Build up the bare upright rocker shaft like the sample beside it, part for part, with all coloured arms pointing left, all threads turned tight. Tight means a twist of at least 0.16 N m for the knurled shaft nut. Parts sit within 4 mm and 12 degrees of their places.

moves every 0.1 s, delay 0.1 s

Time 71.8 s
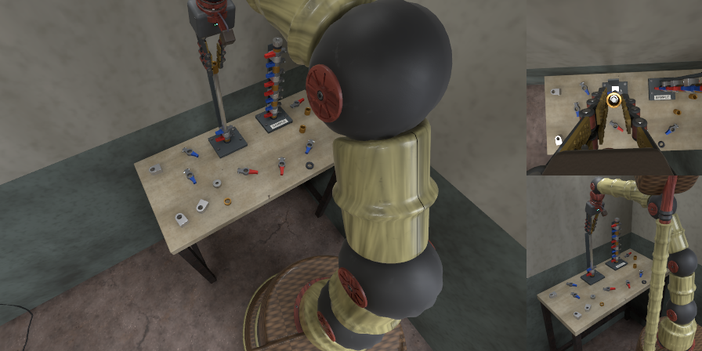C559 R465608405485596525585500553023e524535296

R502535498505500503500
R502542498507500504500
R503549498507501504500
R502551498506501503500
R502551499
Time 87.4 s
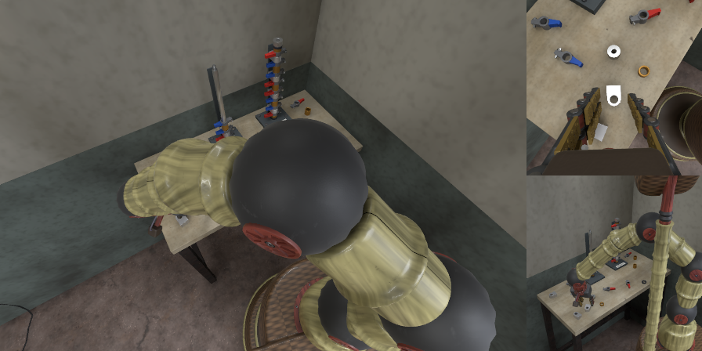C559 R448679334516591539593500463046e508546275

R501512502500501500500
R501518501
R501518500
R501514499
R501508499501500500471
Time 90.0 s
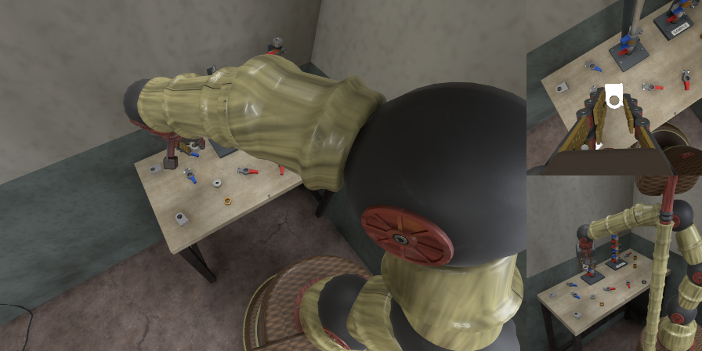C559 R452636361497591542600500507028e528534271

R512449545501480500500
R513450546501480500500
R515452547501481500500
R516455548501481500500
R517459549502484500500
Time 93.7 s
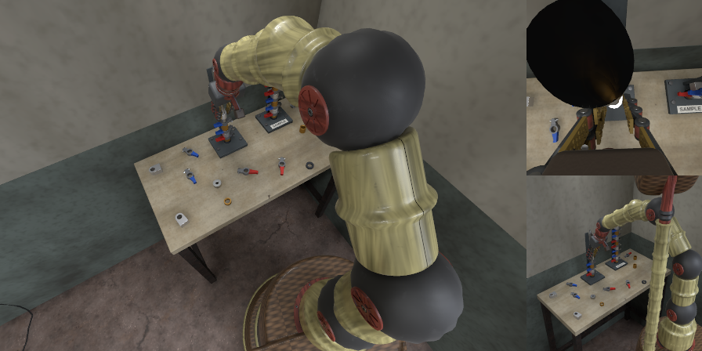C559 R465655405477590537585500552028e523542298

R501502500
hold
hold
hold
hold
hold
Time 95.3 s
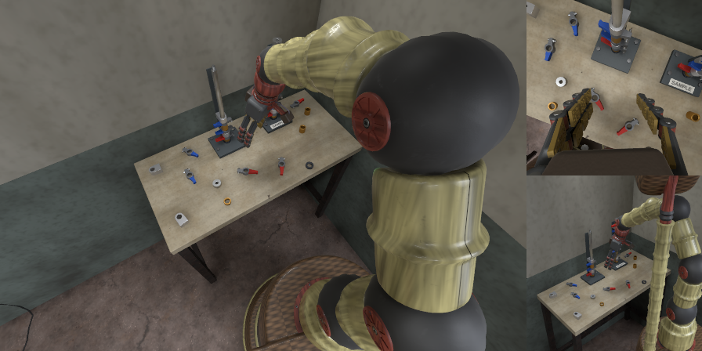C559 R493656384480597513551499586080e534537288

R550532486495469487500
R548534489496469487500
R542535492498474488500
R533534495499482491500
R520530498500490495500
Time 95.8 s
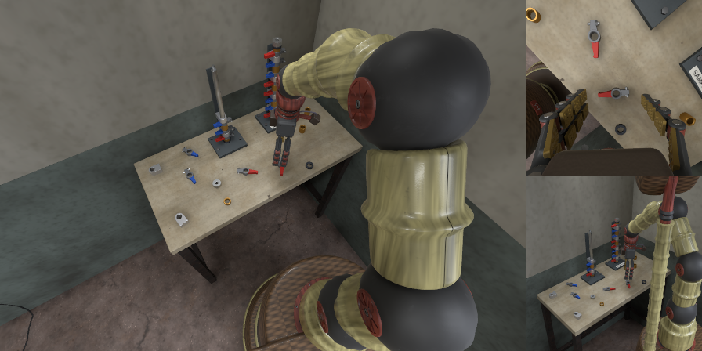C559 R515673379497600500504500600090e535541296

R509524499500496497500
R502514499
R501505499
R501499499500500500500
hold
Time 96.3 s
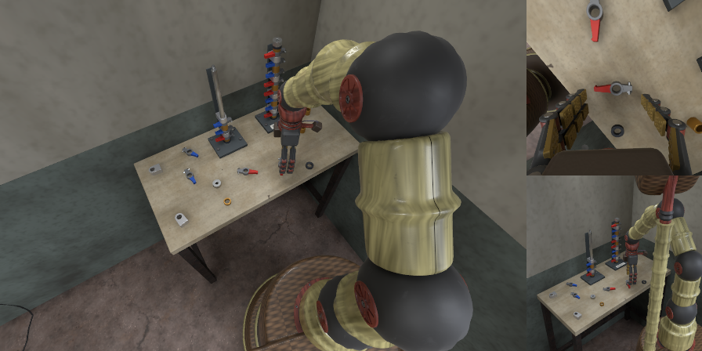C559 R518681379500600500499500600090e535544301

hold
R499506499
R498513497
R499518497
R500518499
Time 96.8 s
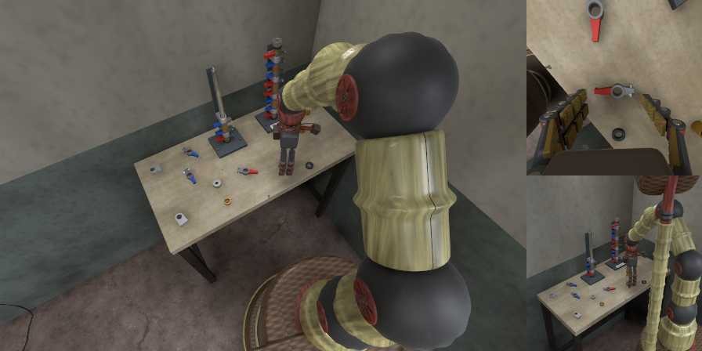C559 R518685378500600500499500600090e534545303

R501514499
R501509499500500500474
R501503499
R501501499
hold
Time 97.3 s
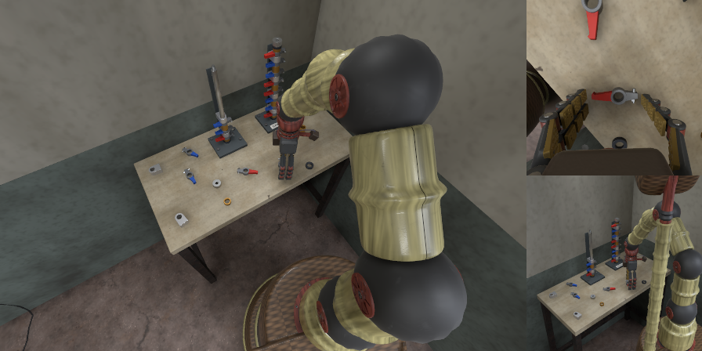C559 R518691378500600500499500600090e533548306

hold
hold
hold
hold
hold
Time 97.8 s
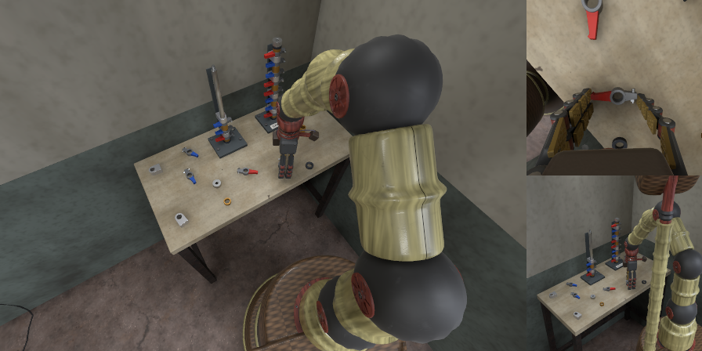C559 R518691378500600500499500600074e533548306

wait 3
R500499499
hold
hold
R500487500
R499473500
R493458503501502501500
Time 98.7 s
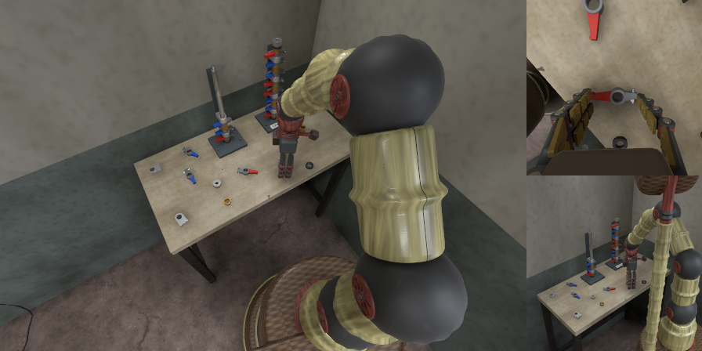C559 R518688378500600500499500600074e533547306

R487451504500506500500
R481444509500511500500
R477441511499515500500
R474441512499518501500
R473442512500520500500
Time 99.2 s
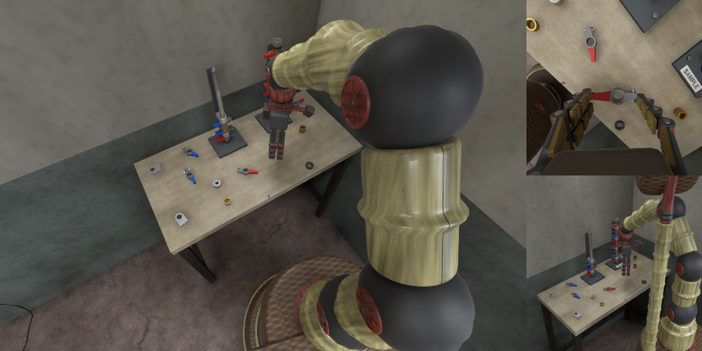C559 R509663382500600500515500599074e533540296

R472443513500520500500
R471443514500520500500
R470444515499519501500
R469445515500519501500
R467447516500520501500
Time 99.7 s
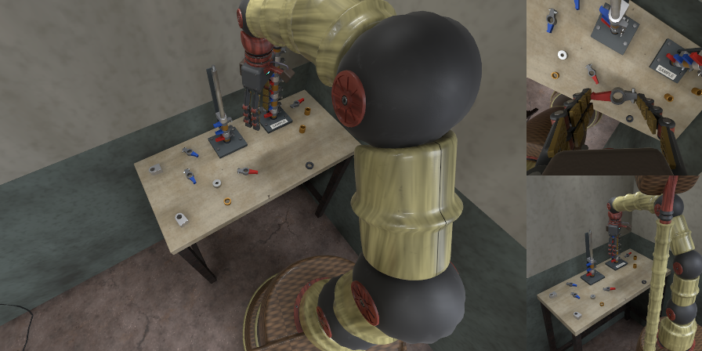C559 R494635389501600500548500588074e530537295

R466448516500520500500
R465450518500520500500
R464452519500520501500
R463457519500519501500
R465463518500516501500
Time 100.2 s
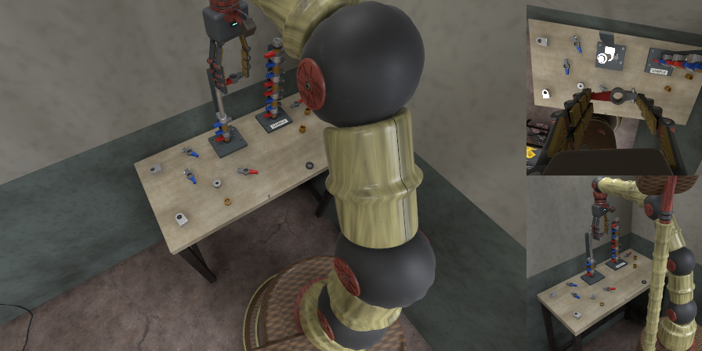C559 R476610397501600500575500566074e523538302

R470475516500511500500
R477486513500507501500
R487498508
R495505503
R500505500501500500500
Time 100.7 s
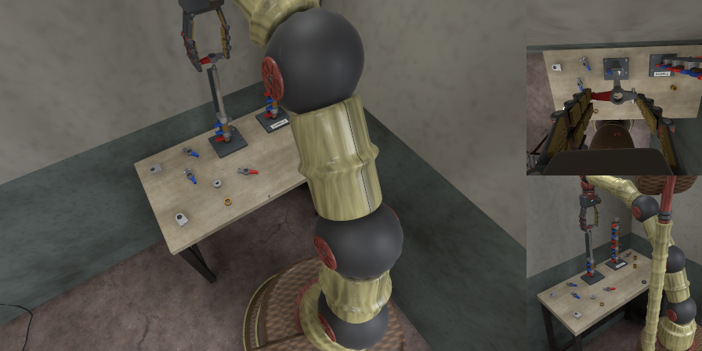C559 R464602403500600499584500554074e515545312

hold
hold
hold
hold
hold
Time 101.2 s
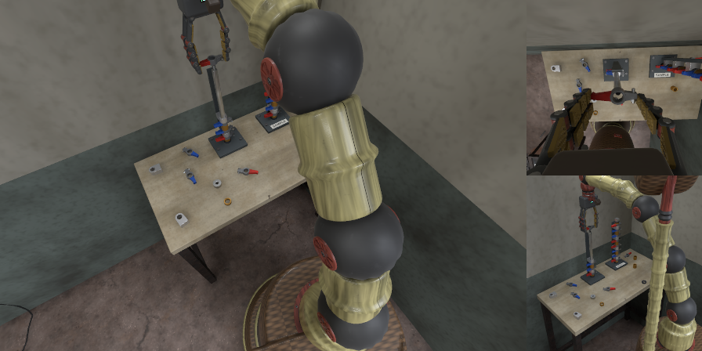C559 R464604404500600500584500554074e514545313

R502498499
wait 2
R502503499
R502507499
R502511499
R502510499
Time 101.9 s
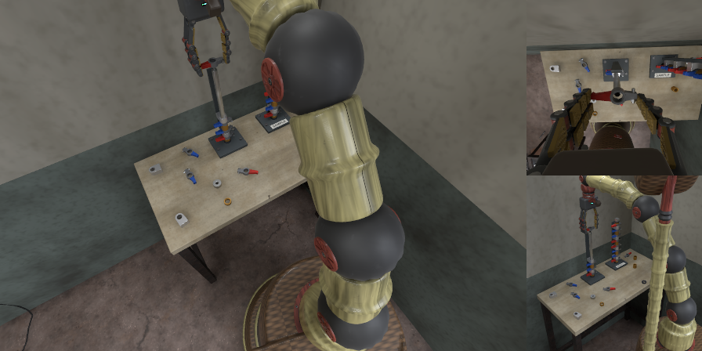C559 R464606404500600500584500554074e514545312

R501510499
R501507499
R501504499
hold
hold
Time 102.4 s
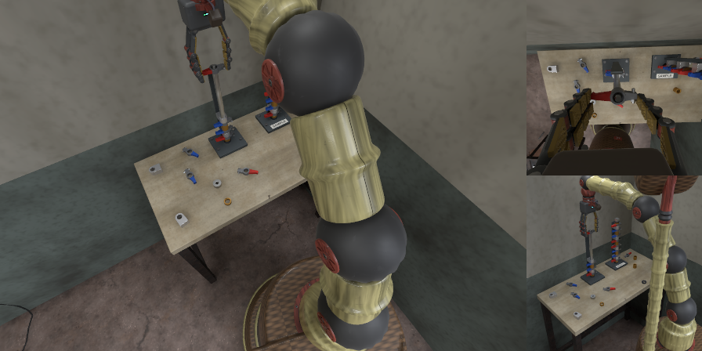C559 R464611404500600500584500554074e514545312

R502498499
hold
R502502499501500501500
R502510498503500502500
R502517498506500504500
R502521498509500505500
R502522498511501507500
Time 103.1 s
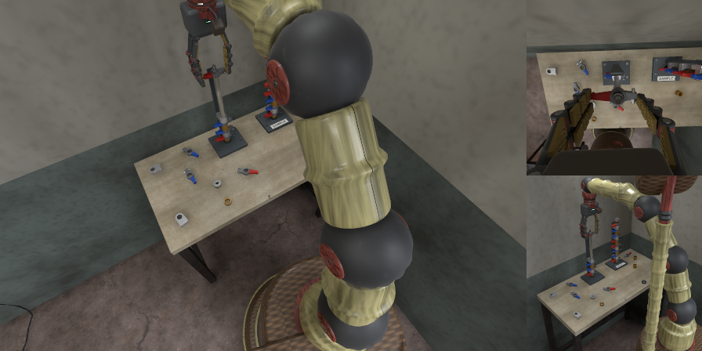C559 R464615403498600503584500554074e516543309

R502524498512501507500
R502525498511500507500
R502526499512500507500
R502524499511500507500
R503523499509500506500
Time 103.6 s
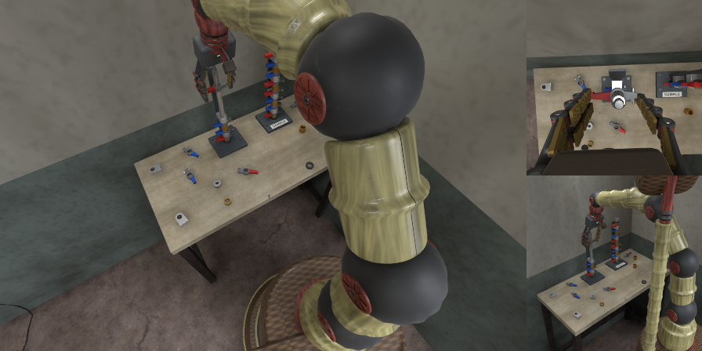C559 R464628403486596523584500554074e523539298

R503528499506500504500
R502536499
R502541499
R502540500
R502531500
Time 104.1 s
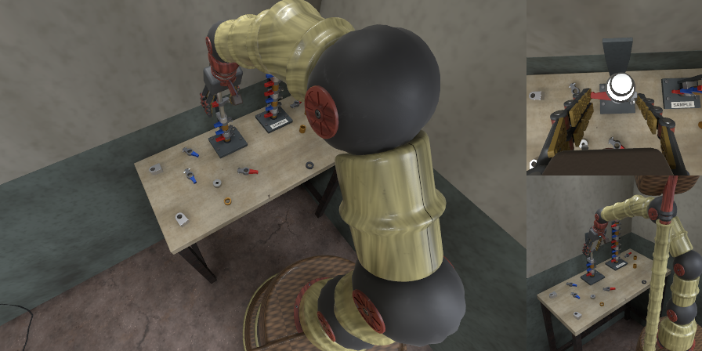C559 R464645403479592532584500554074e524540296

R502521500
R502512500500501500513
R502505501
R502501501
hold
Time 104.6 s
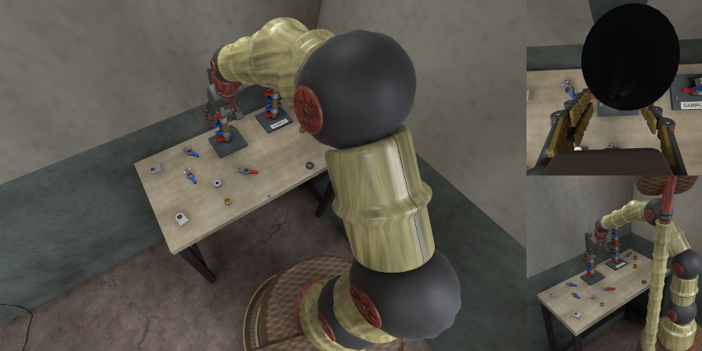C559 R464656403479592532585500553074e523543299

R501498499
hold
hold
hold
hold
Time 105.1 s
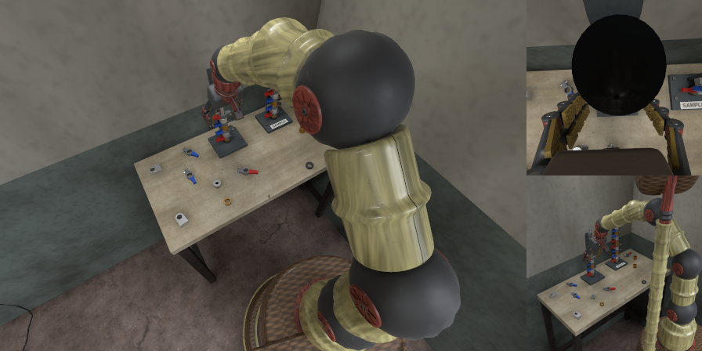C559 R464656403479592532585500553087e522543299

R505490492
R511483485
R518481484
R525488488500500500460
R539499497500500500460
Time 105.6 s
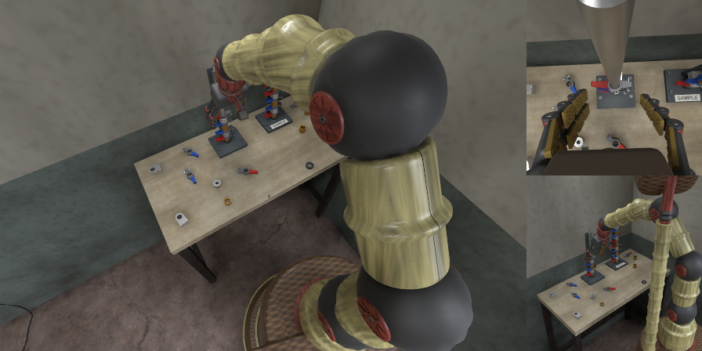C559 R469651398479592533585500553087e525540294

R554506504500500500460
R564512509
R567514512501500500500
R567517516502500500460
R566517519502501500463
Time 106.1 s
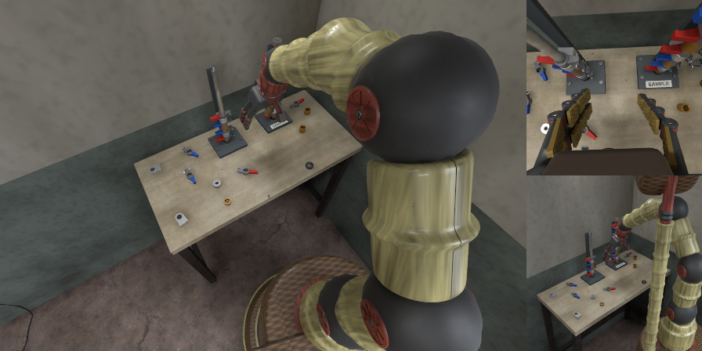C559 R496656402478592533584501554075e534539292

R565519521
R564520523502501500500
R562522525
R558524525
R546525523501501499500
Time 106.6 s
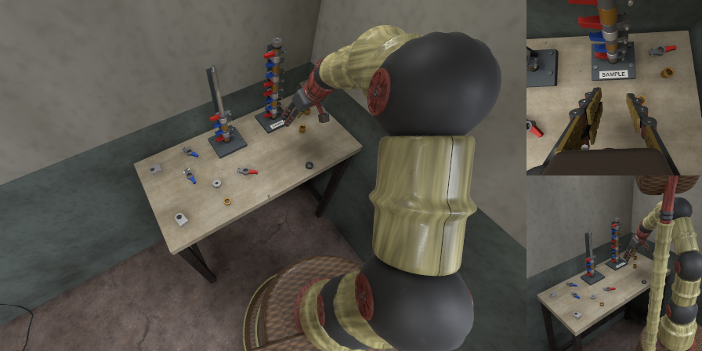C559 R527666414477591535585501553042e542544302

R533526518
R517523510
R507519504
R500511499
R499504499501500500500
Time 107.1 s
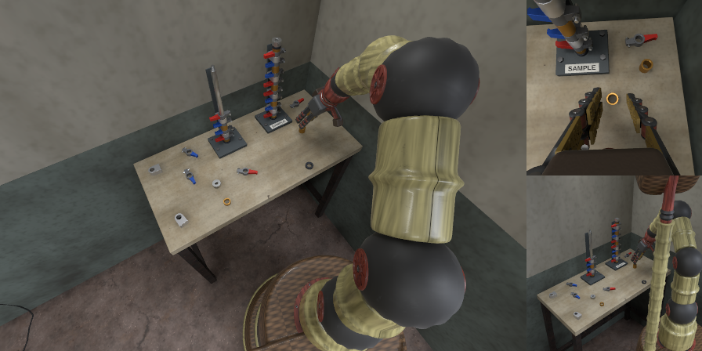C559 R539678420477591535585500553042e548552313

hold
hold
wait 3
R498498499
hold
hold
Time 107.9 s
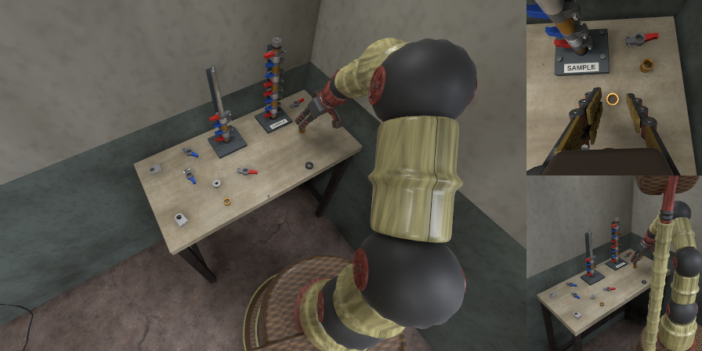C559 R538679421477591536585500553042e548553313

hold
R499505498
R498512498
R498518498
R499518499
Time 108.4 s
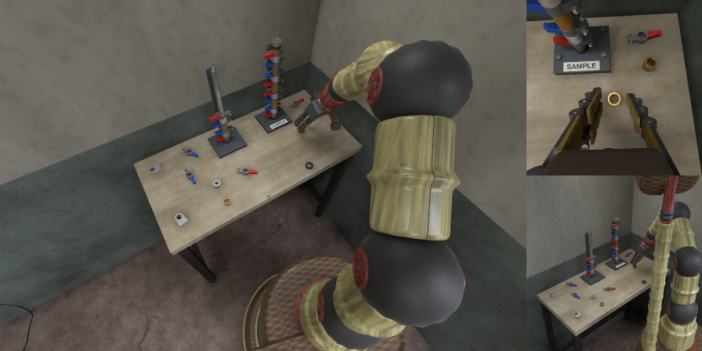C559 R538682420477591536585500553042e548554314

R500514499
R500508499501500500471
R500503498
R500501498
hold
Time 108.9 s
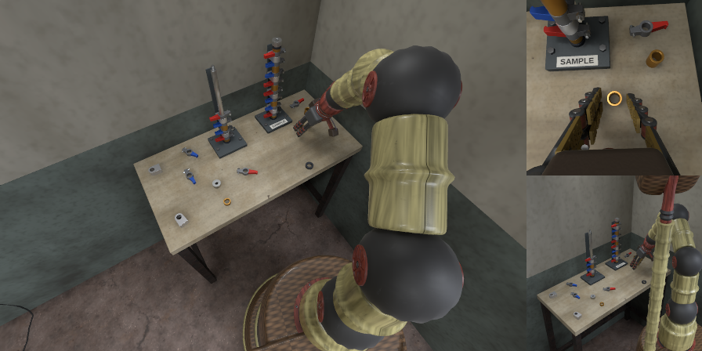C559 R537688420477590536585500553041e548557317

hold
hold
hold
hold
R499485499
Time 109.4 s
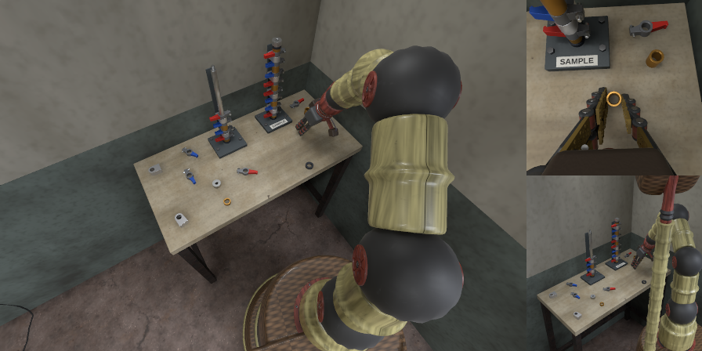C559 R538688420477590536585500553023e548557317

R497470498
R491452497
R482445493
R474439492499500500500
R468439490
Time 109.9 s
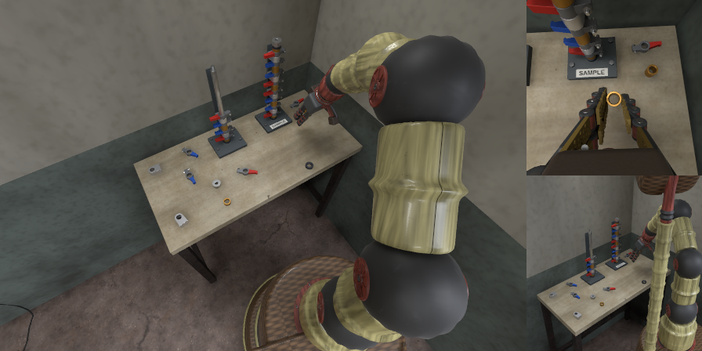C559 R533670419477590537585500553022e546549309

R465440490
R462441490
R460442490
R459444490499499500500
R457445490
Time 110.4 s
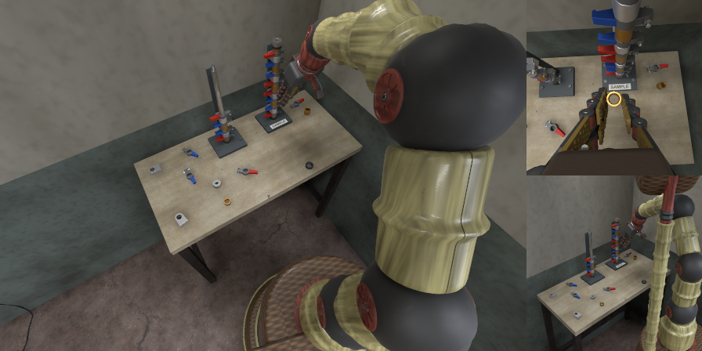C559 R515642414478591536585500553022e540539294

R456447490
R453448490
R452450490500500501500
R450452490
R449456491
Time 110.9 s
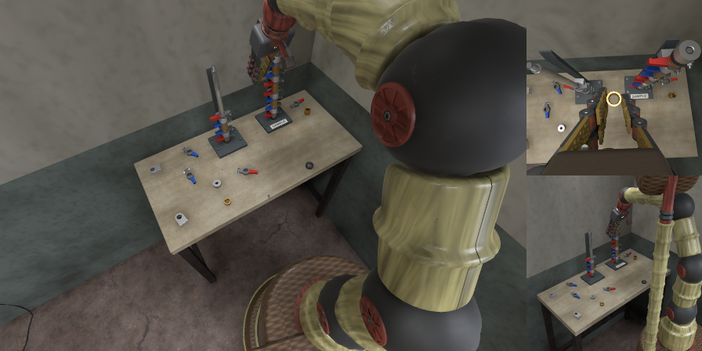C559 R493616409479591536585499553022e536534286

R448461492
R450467493
R457476495
R467485496
R481495498
